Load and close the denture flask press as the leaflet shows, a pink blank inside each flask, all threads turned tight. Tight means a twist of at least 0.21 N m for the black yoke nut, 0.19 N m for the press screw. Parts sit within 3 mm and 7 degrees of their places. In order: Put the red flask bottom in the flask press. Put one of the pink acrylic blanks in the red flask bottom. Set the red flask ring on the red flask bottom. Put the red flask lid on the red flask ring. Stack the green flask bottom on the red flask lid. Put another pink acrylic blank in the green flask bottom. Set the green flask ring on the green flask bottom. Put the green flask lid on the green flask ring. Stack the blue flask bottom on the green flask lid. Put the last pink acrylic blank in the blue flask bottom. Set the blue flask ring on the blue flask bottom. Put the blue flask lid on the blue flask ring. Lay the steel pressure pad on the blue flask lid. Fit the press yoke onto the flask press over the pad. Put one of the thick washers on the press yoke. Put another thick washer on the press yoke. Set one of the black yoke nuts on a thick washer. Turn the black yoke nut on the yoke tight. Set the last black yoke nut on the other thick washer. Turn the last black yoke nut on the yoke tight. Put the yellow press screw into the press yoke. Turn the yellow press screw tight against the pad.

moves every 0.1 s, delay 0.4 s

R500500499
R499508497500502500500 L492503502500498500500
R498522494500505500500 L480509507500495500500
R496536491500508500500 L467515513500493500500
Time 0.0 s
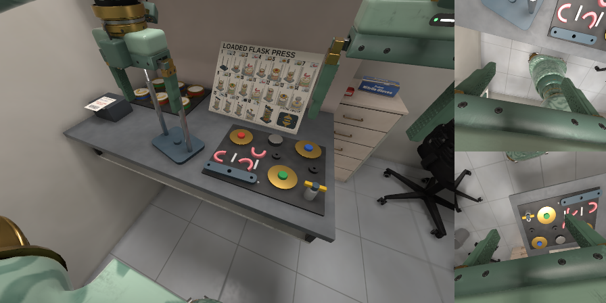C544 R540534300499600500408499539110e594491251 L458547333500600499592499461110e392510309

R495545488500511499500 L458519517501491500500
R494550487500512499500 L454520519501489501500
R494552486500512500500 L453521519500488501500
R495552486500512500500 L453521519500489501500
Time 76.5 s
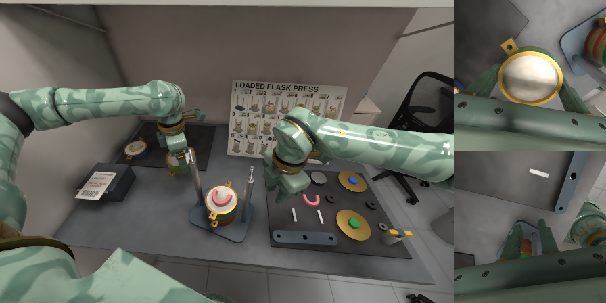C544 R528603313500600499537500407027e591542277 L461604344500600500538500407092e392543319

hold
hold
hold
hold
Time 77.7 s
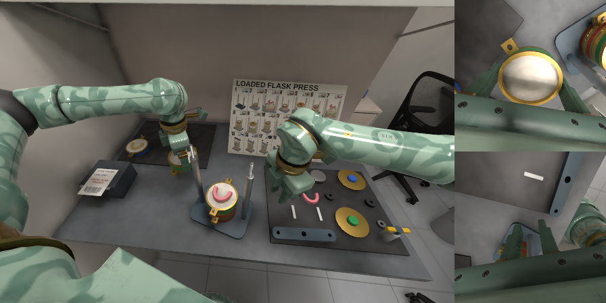C544 R534604312500600499537499407027e596542273 L466601344500600499537499407092e397542321

R553508491 L538483482
R553508492499500500500 L528491470
R553508492 L517499458501499499500
R552508492 L508505452500498499500
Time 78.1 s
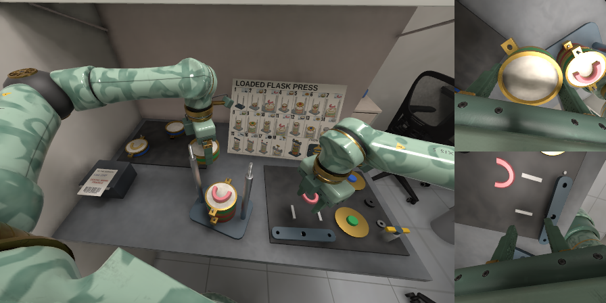C544 R557608309500600500537500407046e610543260 L485591343500600500534500406092e413537329

R546508492 L503507452500497499500
R537508494 L501508458
R522513497 L500510472499499500500
R509517499 L499512486
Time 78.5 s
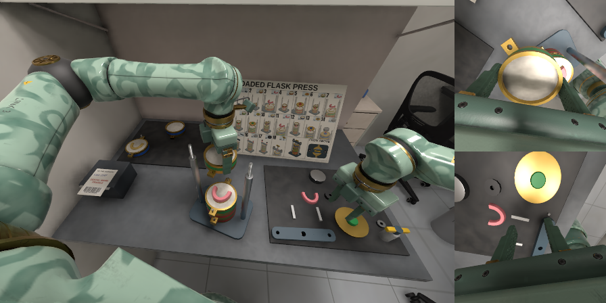C544 R579611306499600499538499407046e620543247 L493590327500600500535500406092e420534332

R502512500 L499508495
hold
hold
hold
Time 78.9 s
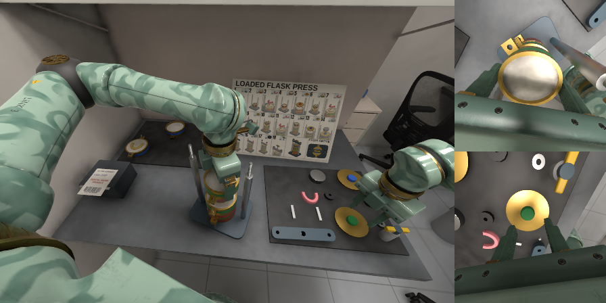C544 R590617304500600499538499407046e622545241 L493595315500600500537500407092e423535332

L498507499500499500500
R500501500 L497515499500498500500
R500508502501500500500 L498515500
R500515503 L499510500
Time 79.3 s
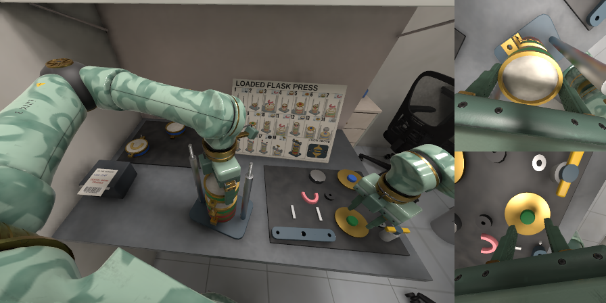C544 R590618304500600499537499407046e622546241 L493596314500600500537500407092e423536332

R499518502 L500507500
R499517501501500500500 L500508499
R500513500 L500508499
R500509500 L499507500
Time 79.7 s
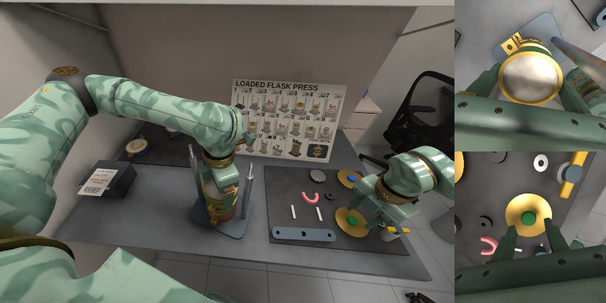C544 R591622305500600500537500407046e622547242 L493602314500600500539500408092e422540332

L499504500
R500501499
L500500499501500501500
R500500500500500500460
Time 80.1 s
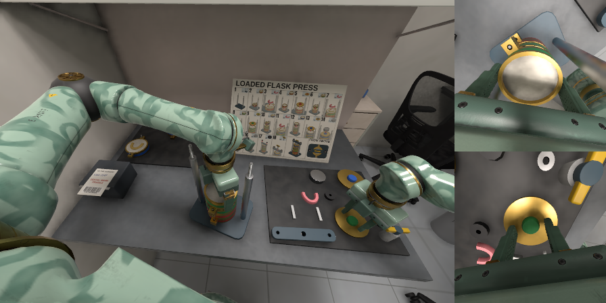C544 R590628305500600500537500407046e621551243 L493606314500600500539500408092e422543332

R500499500500500500460
R500499500500500500460
R500499500500500500490
R500499500500500500490
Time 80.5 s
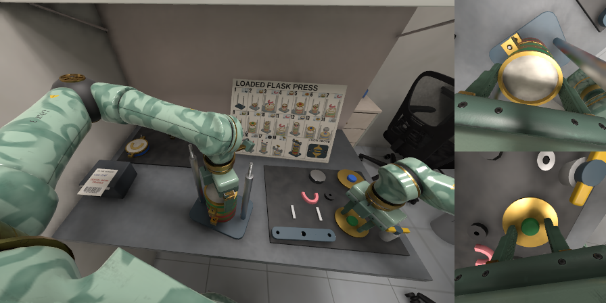C544 R591628305500600500537500407046e621551243 L493606314500600500539500408092e423543332

R500499500500500500490
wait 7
R500498500
hold
hold
hold
L499502500500500500510
L499502500500500500509
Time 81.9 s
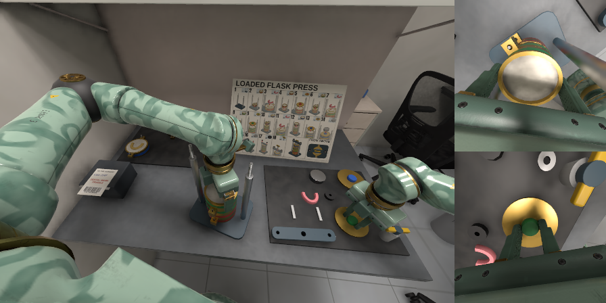C544 R591628306500600500537500407029e621551243 L493606314500600500539500408092e423543332

hold
hold
R500491499 L500491499
R499478500 L500478499
R492468502 L500464500
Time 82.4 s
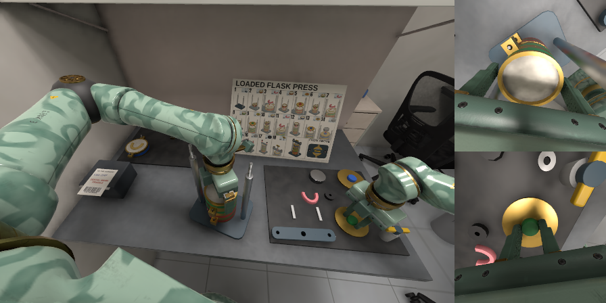C544 R591628306500600500537500407029e621551243 L492607314500600500539500408101e422543332

R481467505 L500454500
R469470509499500500500 L499456502
R459473513 L497466507e495483497
R453475515 L493481517500501500500e490494496
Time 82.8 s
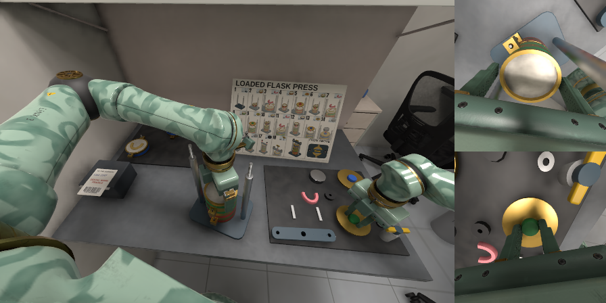C544 R590622306500600500537500407029e621547243 L492601314500600500539500408101e422537332

R450478515 L489496529500502500500e485504496
R449480515 L483507538500502500500e481512495
R449483515 L477513543e478518494
R449482517 L472514542500500500507
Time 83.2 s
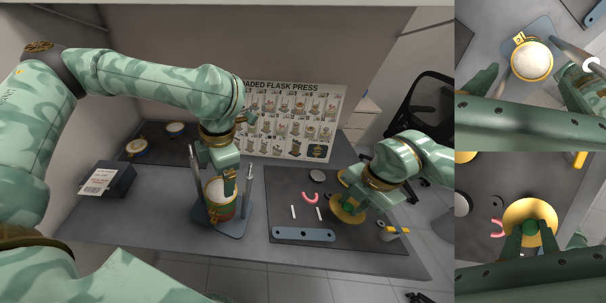C544 R576611310500600499537499407029e616543253 L492585317500600500539500408101e419529331

R449483516 L466515538500498500500
R449482515 L462514535501496500500
R449482515501499500500 L460515533501495501500
R449483515 L460515533501495501500
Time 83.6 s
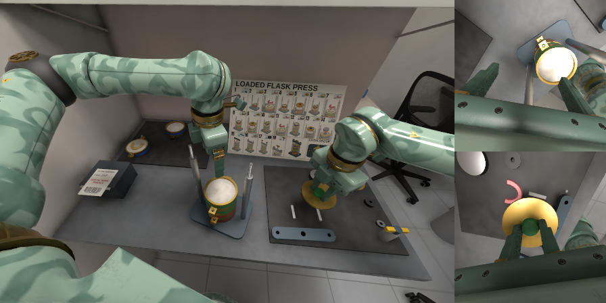C544 R554602317500600499537499407029e603540267 L484587333500600499537499407102e410535328

R449484514 L459515532500495500500
R448485511 L458514530500495500500
R446486505 L457513528501495500500
R447488495 L456512527501495501500
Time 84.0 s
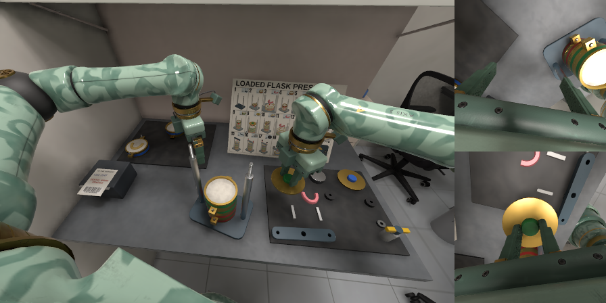C544 R532595323500600499538499408029e586536279 L469594348500600499542499409108e399539323

R449489485501499500500 L455512525501496501500
R457491478501498500500 L454512523501496500500
R467492471500497500500 L453511522500495500500
R478497474500497500500 L452510520500495500500
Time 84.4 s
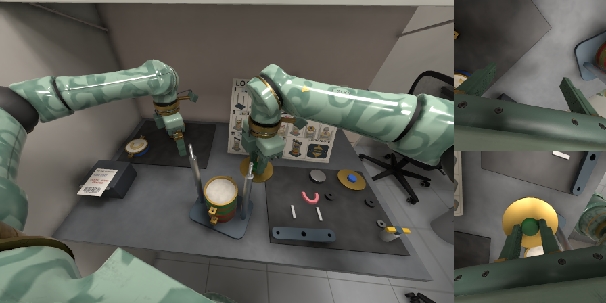C544 R510590327500600499538499408029e567533285 L451600362501600499548499412108e392542317

R489504483 L452510519501495500500
R496507492 L452510519501495501500
L451510518500495501500
L456509517500496500500
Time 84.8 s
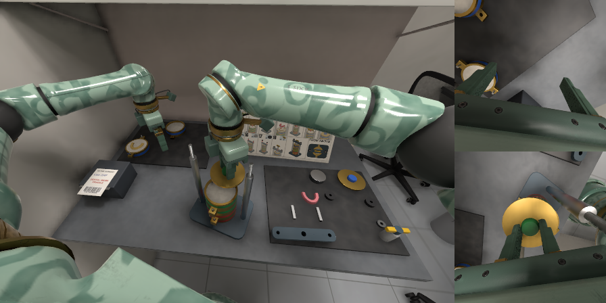C544 R493586317500600499541499409029e559532286 L431606372500600499554499416108e388544313

L463509514501496500500
L475511510
L487516505
L497514502
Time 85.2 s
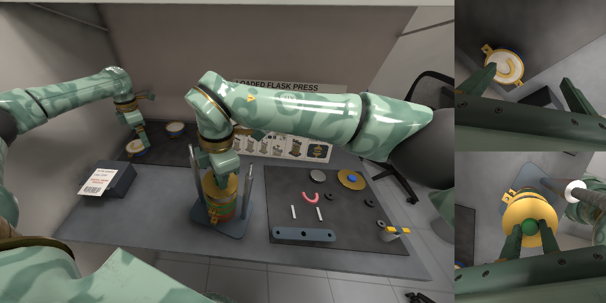C544 R491589314500600499542499409029e558534286 L410610380500600499560499420108e387546312

R500499499 L500507500
L501501500500499500500
hold
hold
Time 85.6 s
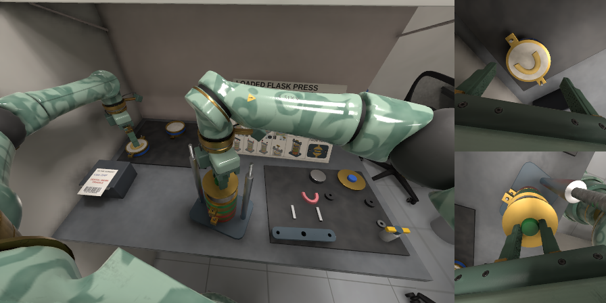C544 R491589314500600499542499409029e558534286 L400616384500600500562500421108e388548314

L500499499
R500500500
R500506501
R500513501 L500501500
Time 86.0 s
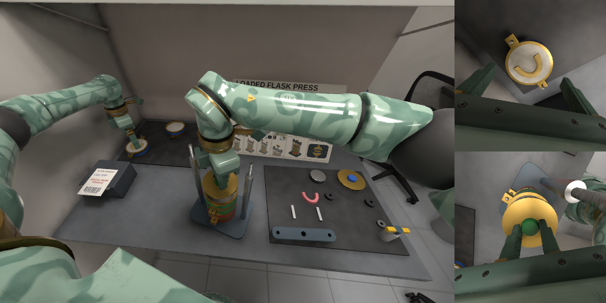C544 R491589314500600499542499409029e558534286 L401617384500600500563499422108e389549314

R500514501 L500510501
R500511501 L500520502500499500500
R500508500 L500524501e507506504
R500507499 L500523500501499501500
R500506499 L500518499
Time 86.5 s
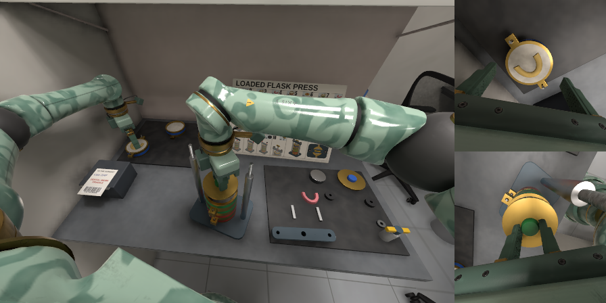C544 R491593315500600499542499409029e558536287 L400618384500600500563500422108e389549314

R501506499 L500513499
hold
hold
hold
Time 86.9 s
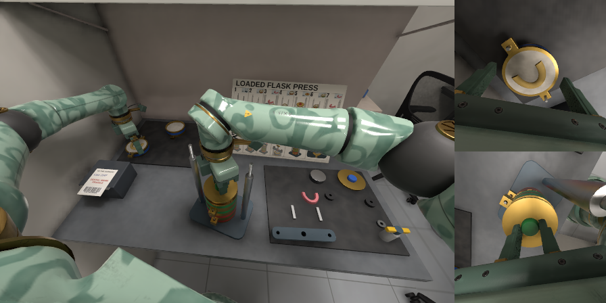C544 R491597315500600499542499409029e558539287 L400628385500600500564500423108e392552316

L500500500500500500460
L500500500500500500460
L501499499500500500460
R500501500 L501499499500500500490
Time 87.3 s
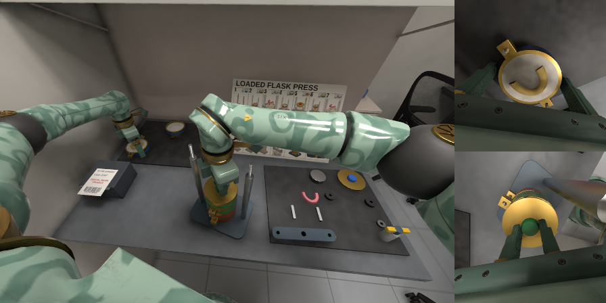C544 R491598315500600499542500409029e558539287 L400630385500600500564501423108e392553316

L501499499500500500490
L501499500500500500490
hold
hold
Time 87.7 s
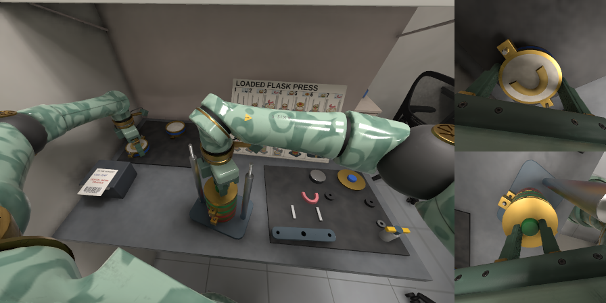C544 R491598315500600499542499409029e558539287 L400630385500600500564501423092e392553316

hold
L500499500
hold
hold
R500499500
R500499500500499500511
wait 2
R500499499
R501497499 L500497500
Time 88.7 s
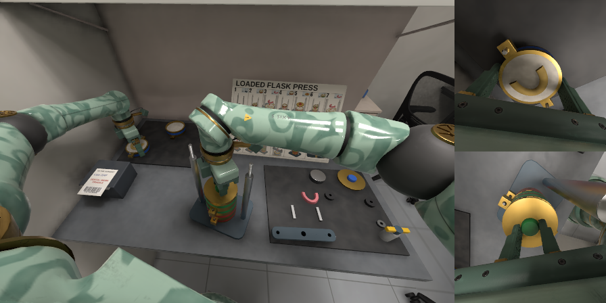C544 R491598315500600499542499409036e558539287 L400630385499600500564500423092e392553316

R501488501 L500485499
R503479504500501500500 L502470499
R508482512500502500500 L509462498
R516491523 L519461496500501500500
R528501529 L533467495500503500500
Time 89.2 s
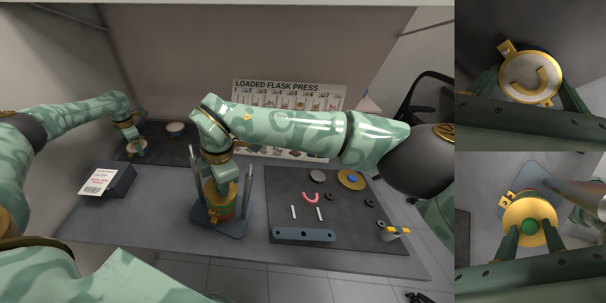C544 R491597315500600499542499409040e558538286 L400630385499600500564500423092e392552316

R538506528 L545474493499504499500
R547510518500497500500 L551478490500504499500
R553512507500494500490 L553479488500503500500
R555513500500493500500 L552480485500504500500e508492507
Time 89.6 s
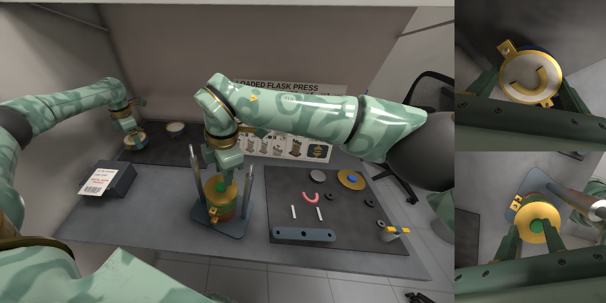C544 R496591322500600499541499409040e560534286 L406615384499600500563501422092e389547314

R555514498500493500500 L552480482500504500500e509491508
R554515497500492500500 L549481477500504500500e508492507
R554516496500492500500 L548482473500504499500
R553517494500493500500 L546483471500504499500
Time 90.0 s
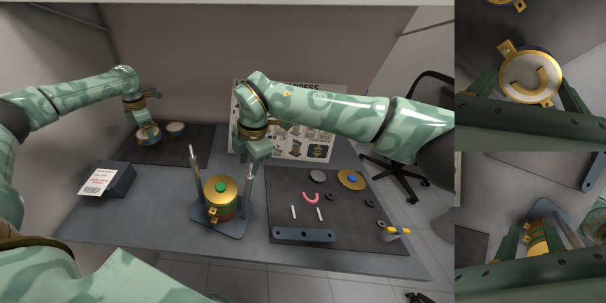C544 R516596329500600499546499411030e575536283 L426607379500600500559500419092e391544317

R553519492500493500500 L546484469499504499500
R552520492500493500500 L545484469499504500500
R551520492499493500500 L545484468500503500500
R546519492499493500500 L545483468500503500500
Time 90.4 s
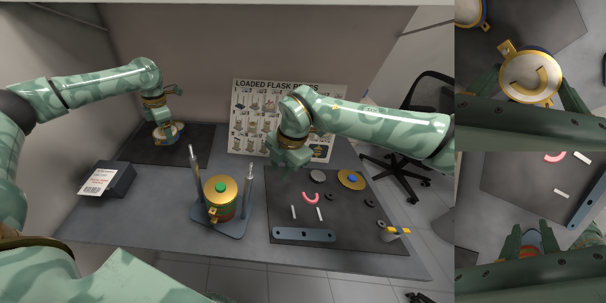C544 R539603328500600499556500417030e592539275 L446600370500600501554500416092e394542319

R538518492500494500500 L545483468500504499500
R524519495 L545484468500504499500
R510520498 L544484468500504500500
R502513499 L542484466500504500500
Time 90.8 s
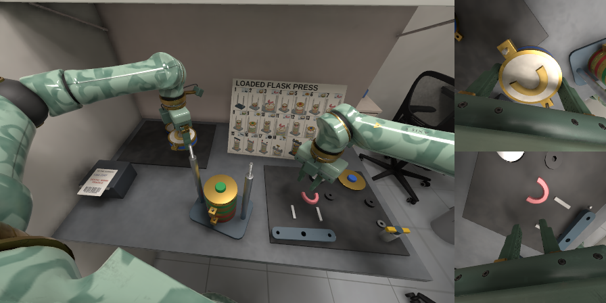C544 R561612325499600499564499423030e604542266 L465594356500600500550500413092e401539324

L538486463500504499500
L527489456499504499500
L516492450499504500500
L505495451500504500500
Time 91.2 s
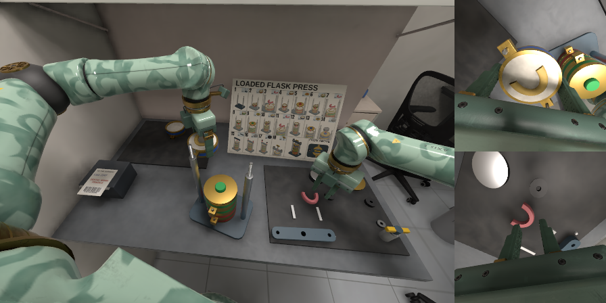C544 R570620324499600499567500426030e607546264 L483587343499600500545501411092e414534329

R500499499500499500500 L499498458500504500500
L497504472
R500500500 L498509486
L499507494
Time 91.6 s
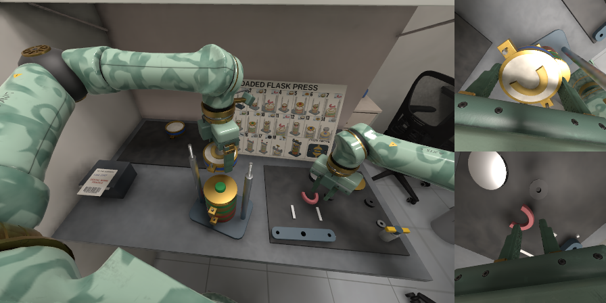C544 R570620324499600499567500426030e607546264 L493584324500600500540500408092e421529331

hold
hold
hold
hold
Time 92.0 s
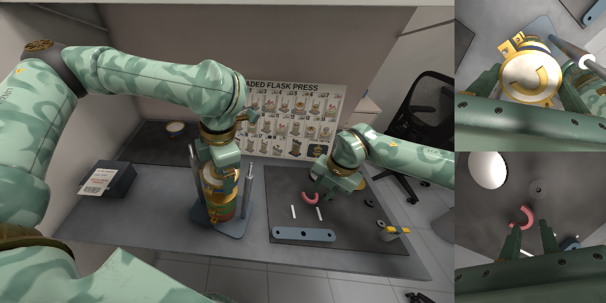C544 R570620324499600499568500426030e607546264 L492587314500600500537500407092e422529331

hold
hold
L499499500
hold
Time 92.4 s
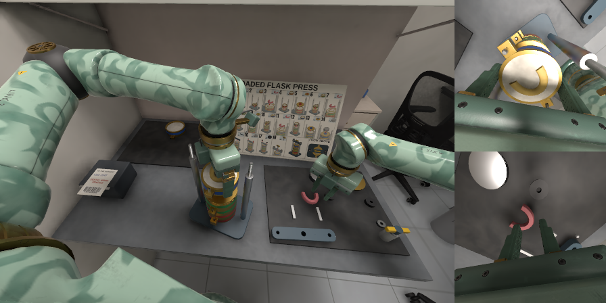C544 R570620324499600499568500426030e607546264 L492587314500600500537500407092e422529331

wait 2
L500506499
R500501499 L500514499
R499508500 L500515498
R499516500501501499500 L500510499500500499500
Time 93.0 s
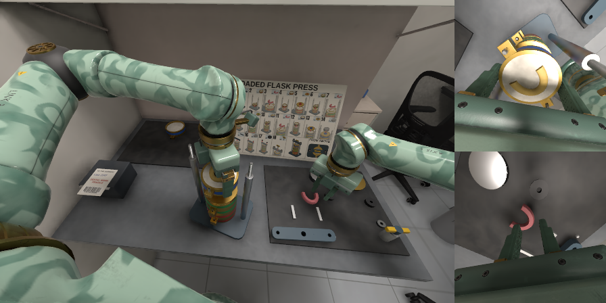C544 R570620324499600499568500426030e607546264 L492587314500600500537500407092e422530331

R499519500 L500507499
R500518499 L500507499
R500514499 L500507499
R500509499 L500506500
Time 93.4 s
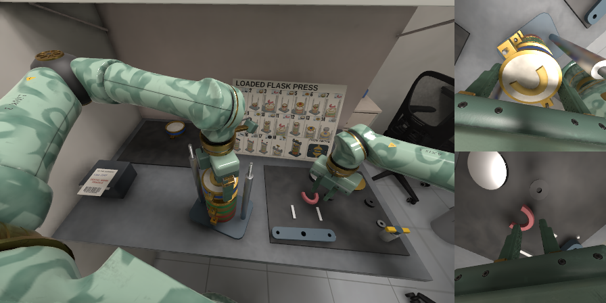C544 R570623324500600499568500426030e606548264 L492593314500600500537500407092e422534332

R500504500 L500504499
hold
hold
R500499499501500500479
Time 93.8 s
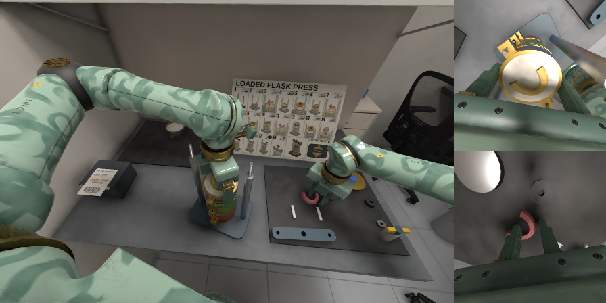C544 R570630324500600500567500426030e605552264 L492597314500600500537500407092e422537332

hold
R500499499500500500500
hold
hold
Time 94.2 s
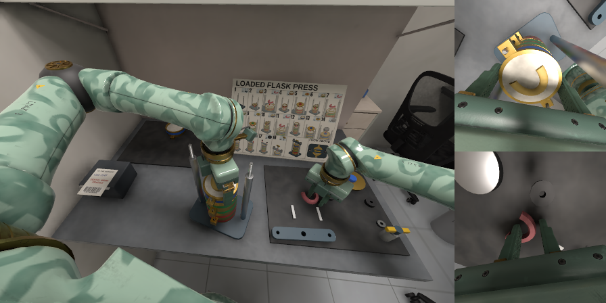C544 R570631324500600500567500426030e605552264 L492597314500600500537500407092e422537332

hold
L499501499500500500510
L499501499500500500509
hold
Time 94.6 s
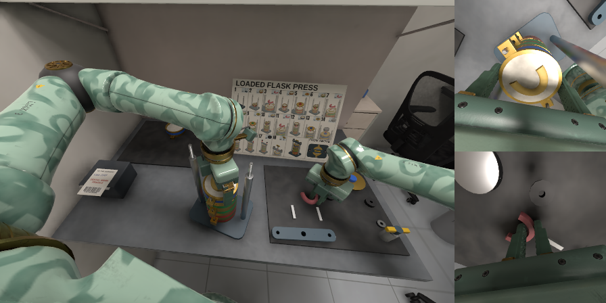C544 R570631324500600500567500426015e605552264 L492597314500600500537500407092e422537332

L500500500
R500493500 L500492500
R499480500 L500480500
R496472494500502500500 L501472503
R491473484499505500500 L504472509
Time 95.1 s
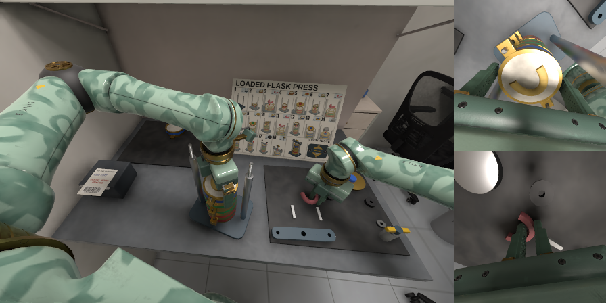C544 R570631324500600500567500426015e605552264 L492598314500600500537500407101e422537332

R485479473499508501500 L508478519
R479483463499511501500 L513487532
R475485457499514500500 L515497541500499501500
R474486455499515500500 L513506546500497501500
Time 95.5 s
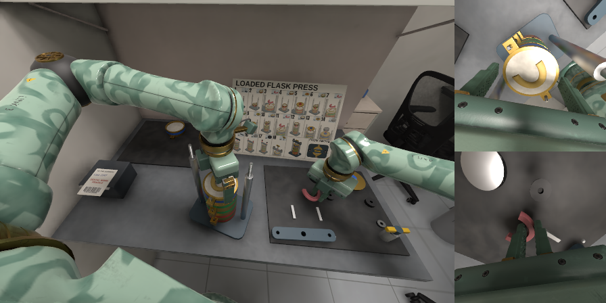C544 R569622322500600500565500424015e608547263 L493589315501600500537500407101e422530332

R476488460499513500500 L507515546501495500500
R481491468499510500500 L501525543501492500500e503523502
R487494479499506501500 L492530535501490500500
R494497490 L483529525501490500500
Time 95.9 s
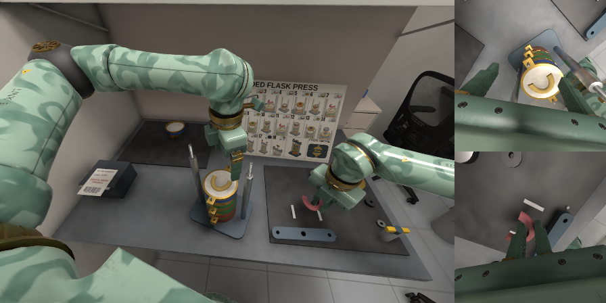C544 R560615307500600500551500414015e612545257 L498585329500600499538499408101e426530333

L473524512501490500500
L463518499501489499500
L461513491501490499500
L467509490500493500500
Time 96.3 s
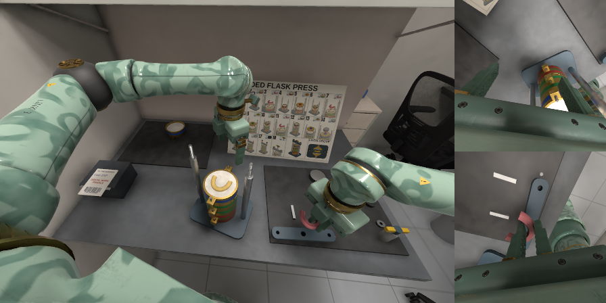C544 R553612295500600499540500409015e614545256 L498596346500600499549499413101e425539333

L479505493500496501500
hold
L498500499
hold
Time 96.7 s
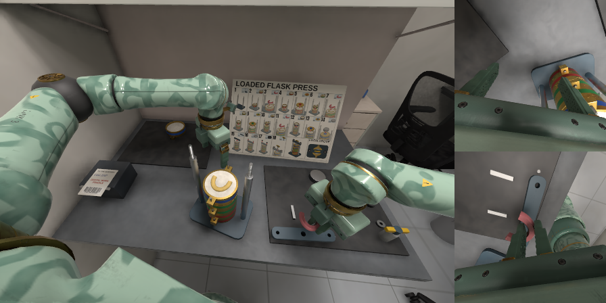C544 R553612295499600499540499409015e614545256 L483603346501600500561500421101e411542329

hold
hold
hold
R499500500
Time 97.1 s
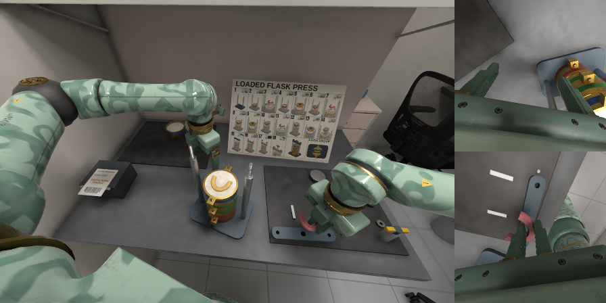C544 R553612295499600499540499409015e614545256 L479604345500600500563500422101e409542328

hold
hold
R500500499
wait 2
B503505500
B509514500
B515524500
B519531499
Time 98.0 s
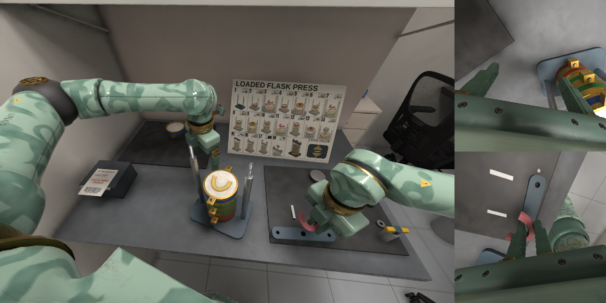C544 R553612295499600499540499409015e613546256 L479604345500600500563500422101e409542328

B521535499
B521536499
B520533500
B517527500
